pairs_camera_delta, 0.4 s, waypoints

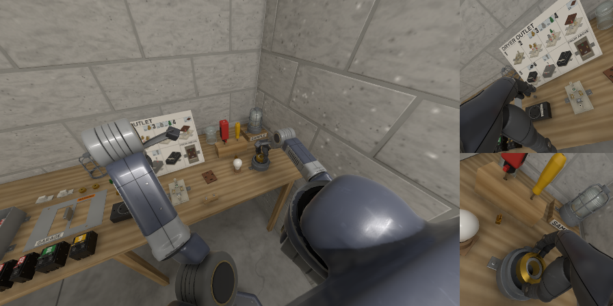R 174 17 843, 0 74 67, -30 -64 71, 52, tips 15 12 124, 24 79 125, 6 79 125, -10 42 56, -22 42 51. L -248 69 472, 0 75 67, 59 54 -60, 96, tips 15 12 123, 21 -106 124, 4 -106 125, -13 -107 122, -28 -104 102. Base. Camera 648, 0 -74 -67

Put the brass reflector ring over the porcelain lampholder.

R: position x=+0 y=+5 z=+5 grip=-14 thumb thumb_x=+1 thumb_y=+16 thumb_z=-2 index index_x=-1 index_y=-8 index_z=-1 middle middle_x=+0 middle_y=-7 middle_z=-1 ring ring_x=+0 ring_y=+0 ring_z=+0 little little_x=+0 little_y=+0 little_z=+0 | L: position x=+0 y=+0 z=+0 | base forward=+0 left=+0 turn_left=+0.0
